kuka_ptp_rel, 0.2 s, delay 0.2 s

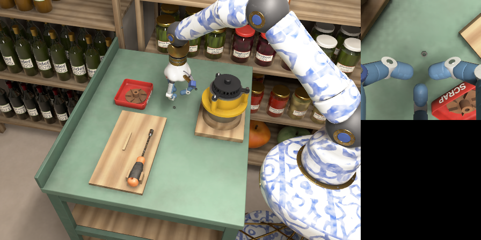R joints 26 48 -5 83 5 50 -46, 534 -264 73, 0 0 -100, 97 23 0, 21, tips 0 -19 133, 16 9 133, -16 9 133. Torso joints 587. Base. Camera 386 595 879, 10 -67 -73, -98 -18 3

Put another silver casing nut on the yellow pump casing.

PTP_REL {A1 0.03, A2 1.55, A3 0.11, A4 -0.91, A5 0.03, A6 -0.63, A7 0.07}
GRIP(20.9)
